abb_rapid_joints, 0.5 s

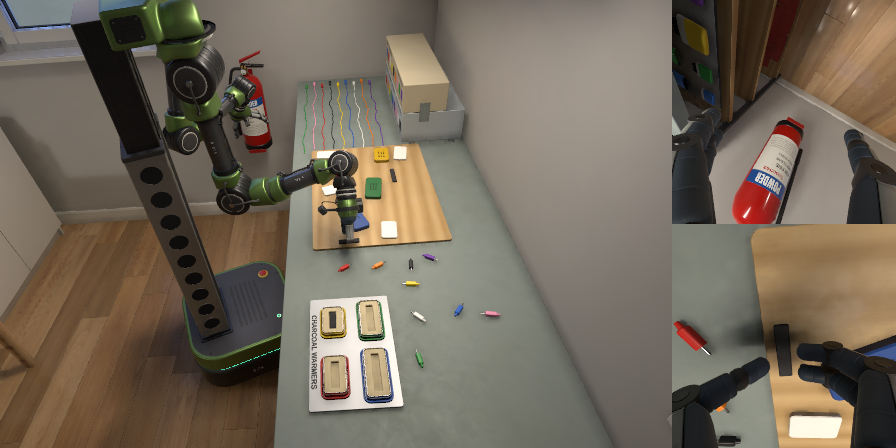R joints 24 -3 115 -41 -103 -109, 380 -429 888, 0 0 -100, 31 95 0, 25, tips 0 -22 129, 12 20 131, -12 20 131. L joints 33 -23 128 -28 -111 -35, 282 427 865, 33 34 -88, -94 6 -33, 126, tips 0 75 145, 12 -74 147, -12 -74 147. Torso joints 651. Base. Camera 21 -1331 1813, 25 70 -67, 92 -38 -6
T_ROB_R: MoveAbsJ [23.7,-2.9,115.2,-41.1,-103.3,-108.6], vmax, fine, tool0;
T_ROB_R: g_MoveTo 25.3;
T_ROB_R: Set_thumb [0.0,-22.1,129.2];
T_ROB_R: Set_index [11.5,20.3,130.6];
T_ROB_R: Set_middle [-11.5,20.3,130.5];
T_ROB_L: MoveAbsJ [33.1,-22.8,127.8,-28.3,-110.7,-34.8], vmax, fine, tool0;
T_ROB_L: g_MoveTo 126.1;
T_ROB_L: Set_thumb [0.0,75.2,145.4];
T_ROB_L: Set_index [11.5,-74.1,146.5];
T_ROB_L: Set_middle [-11.5,-74.1,146.5];
Set_torso [650.7];
Set_base [0.0,0.0,0.0];

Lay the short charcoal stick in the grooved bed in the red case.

T_ROB_R: MoveAbsJ [23.6,-3.5,112.9,-40.8,-101.1,-106.6], vmax, fine, tool0;
T_ROB_R: g_MoveTo 26.0;
T_ROB_R: Set_thumb [0.0,-22.5,129.1];
T_ROB_R: Set_index [11.5,20.7,130.5];
T_ROB_R: Set_middle [-11.5,20.7,130.5];
